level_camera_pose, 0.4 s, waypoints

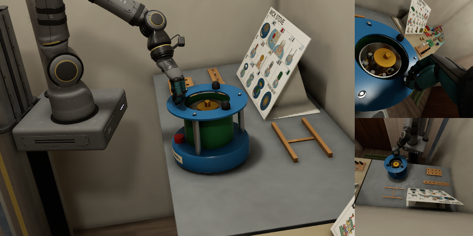R -54 533 1144, 0 100 1, 37 1 -93, 16, tips 13 22 104, 20 49 105, 5 52 105. Base. Camera 734, -5 46 89, 99 10 0
R487633536500600501537501407016t500500500i500500500m500500500 B500500500

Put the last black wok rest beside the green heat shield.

R487635536500600501537501407002t500501500i500500499m500499499
